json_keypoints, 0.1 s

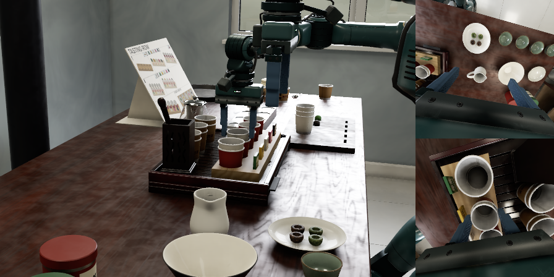R 519 29 126, 0 0 -100, 100 0 0, 58. L 381 387 301, 0 0 -100, 0 100 0, 110. Base. Camera 264 1299 476, 24 -93 -27, -97 -26 2
{"right": {"points": [519.1, 29.8, 246.4, 479.9, 29.2, 126.5, 558.0, 29.3, 126.4]}, "left": {"points": [380.9, 387.1, 421.1, 380.9, 452.1, 301.1, 381.0, 322.1, 301.1]}, "base": [0.0, 0.0, 0.000]}

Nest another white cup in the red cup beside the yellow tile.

{"right": {"points": [518.5, 29.5, 243.2, 480.1, 29.1, 123.2, 557.0, 29.1, 123.2]}, "left": {"points": [380.7, 387.0, 420.9, 380.7, 452.0, 300.9, 380.8, 322.0, 300.9]}, "base": [-0.1, -0.1, 0.000]}
